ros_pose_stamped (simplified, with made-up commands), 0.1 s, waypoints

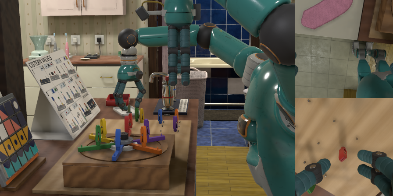R 510 -408 100, -1 0 -100, 79 61 0, 38, tips 0 -28 145, 12 27 146, -12 27 147. L 344 296 324, 0 0 -100, 0 -100 0, 126, tips 0 75 145, 12 -74 147, -12 -74 147. Base. Camera 353 1223 466, 6 -98 -20, -100 -6 -2
right_pose: {position: {x: 0.5104, y: -0.4084, z: 0.0996}, orientation: {x: -0.443, y: -0.896, z: 0.000, w: 0.005}}
right_gripper: {position: 0.0378}
right_thumb: {thumb_x: 0.0000, thumb_y: -0.0277, thumb_z: 0.1455}
right_index: {index_x: 0.0115, index_y: 0.0271, index_z: 0.1464}
right_middle: {middle_x: -0.0115, middle_y: 0.0272, middle_z: 0.1466}
left_pose: {position: {x: 0.3444, y: 0.2957, z: 0.3245}, orientation: {x: 1.000, y: 0.001, z: 0.001, w: 0.001}}
left_gripper: {position: 0.1261}
left_thumb: {thumb_x: 0.0000, thumb_y: 0.0751, thumb_z: 0.1454}
left_index: {index_x: 0.0115, index_y: -0.0741, index_z: 0.1465}
left_middle: {middle_x: -0.0115, middle_y: -0.0741, middle_z: 0.1465}
base: {forward: 0.0000, left: 0.0000, turn_left: 0.000}

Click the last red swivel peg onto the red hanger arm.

right_pose: {position: {x: 0.5101, y: -0.4164, z: 0.0937}, orientation: {x: -0.422, y: -0.907, z: 0.003, w: 0.003}}
right_gripper: {position: 0.0381}
right_thumb: {thumb_x: 0.0000, thumb_y: -0.0276, thumb_z: 0.1453}
right_index: {index_x: 0.0115, index_y: 0.0276, index_z: 0.1464}
right_middle: {middle_x: -0.0115, middle_y: 0.0282, middle_z: 0.1464}
left_pose: {position: {x: 0.3452, y: 0.2963, z: 0.3239}, orientation: {x: 1.000, y: 0.001, z: 0.000, w: 0.000}}
